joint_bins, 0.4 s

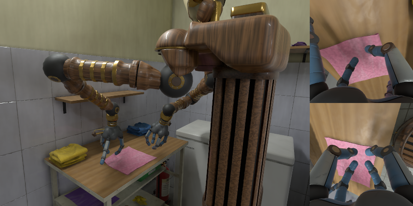R joints 53 70 -123 146 28 -93 -37, 440 -137 95, 40 0 -92, -65 71 -28, 36, tips 0 -28 179, 28 0 179, 0 28 178, -28 0 179. L joints 34 97 -122 116 76 -54 -68, 583 106 87, 8 -5 -100, 90 44 5, 33, tips 0 27 179, 144 0 159, 0 -26 179, -146 0 157. Torso joints 383. Base. Camera -239 828 592, 56 -81 -17, -82 -58 3

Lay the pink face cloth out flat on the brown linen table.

128 128 129 129 129 127 128 46 128 128 128 128 128 128 128 128 128 128 128 128 119 126 124 107 142 131 74 43 128 128 128 128 128 128 128 128 128 128 128 128 126 128 128 128
